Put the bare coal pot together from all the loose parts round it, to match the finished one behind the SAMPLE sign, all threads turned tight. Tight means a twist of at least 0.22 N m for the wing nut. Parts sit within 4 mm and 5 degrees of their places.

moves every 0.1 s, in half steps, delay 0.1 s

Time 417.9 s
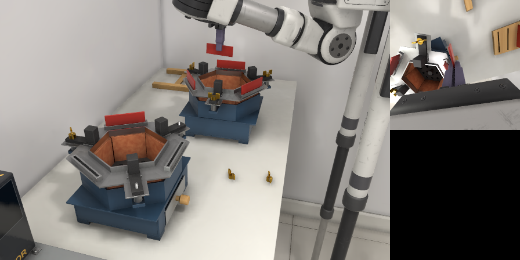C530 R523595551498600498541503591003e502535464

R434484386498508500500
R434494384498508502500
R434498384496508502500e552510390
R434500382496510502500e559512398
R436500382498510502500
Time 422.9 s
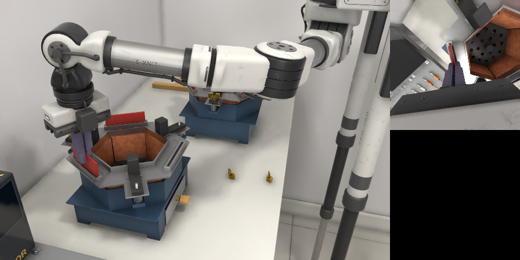C530 R446604400498600502573500568003e536557403

R498508502
hold
R500500500
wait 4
R500502498
hold
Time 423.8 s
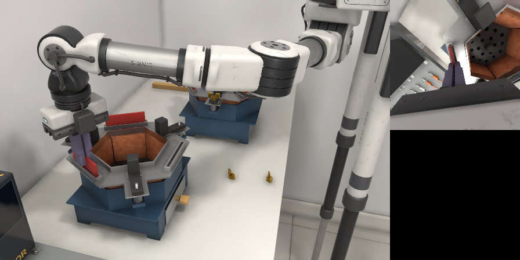C530 R445606400501600500573499568003e535557404

hold
hold
R500502500500500500513
hold
hold
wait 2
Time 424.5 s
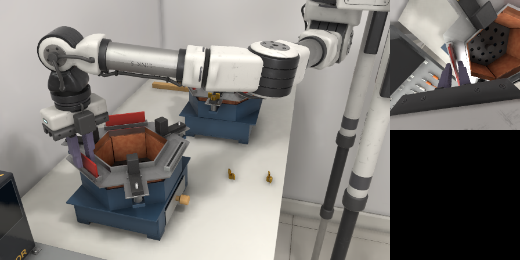C530 R446606400501600500573499568016e535558404

hold
R500490500
R500472502
R503448508500500500506
R509428519
R521430541500498500500
